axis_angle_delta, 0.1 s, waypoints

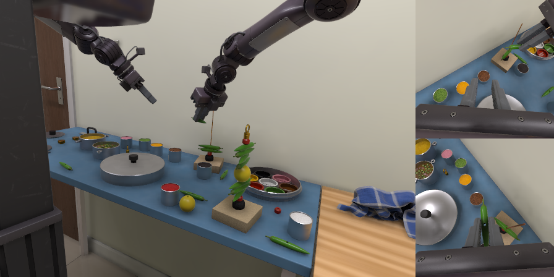R 461 15 1019, 19 54 -82, 94 -34 0, 13. L 386 182 1067, 60 -35 -72, -50 -87 0, 25. Base. Camera -233 -510 1188, 79 55 -27, 59 -81 7

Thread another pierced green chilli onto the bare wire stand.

right position: -0.2 -0.2 1.1; rotation: 0.04 -0.02 1.00 5.0; gripper: 1.1
left position: 0.0 0.1 0.0
base: 0.0 0.0 0.0
